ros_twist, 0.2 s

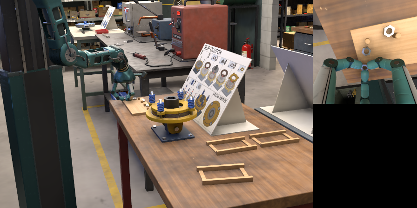R 5 382 10, 0 0 -100, 42 -91 0, 13, tips 0 -16 136, 13 7 136, -12 7 136. Base. Camera 1456 -641 529, -74 61 -29, 65 76 -4

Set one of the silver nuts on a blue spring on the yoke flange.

twist: {linear: {x: 0.000, y: 0.000, z: 0.000}, angular: {x: 0.00, y: 0.00, z: 0.00}}
gripper: {position: 0.000}
thumb: {thumb_x: 0.000, thumb_y: 0.000, thumb_z: 0.000}
index: {index_x: 0.000, index_y: 0.000, index_z: 0.000}
middle: {middle_x: 0.000, middle_y: 0.000, middle_z: 0.000}
cmd_vel: {linear: {x: 0.000, y: 0.000}, angular: {z: 0.00}}
